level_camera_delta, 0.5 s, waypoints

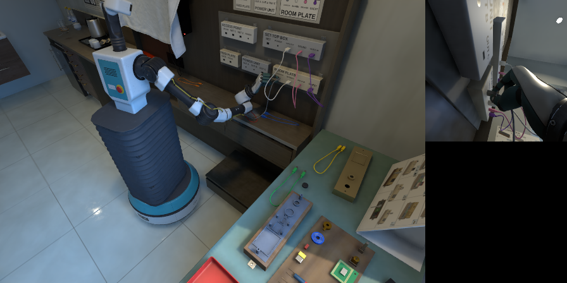R 305 643 1167, 98 -8 -18, -8 -100 0, 0, tips 14 37 123, 16 55 126, 6 45 63, -10 43 56, -21 41 51. Base. Camera 1643, -5 68 73, 100 7 0

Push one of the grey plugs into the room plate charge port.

R500500499500499500500t500498500i500502500m500500500r500500500l500500501 B500500501
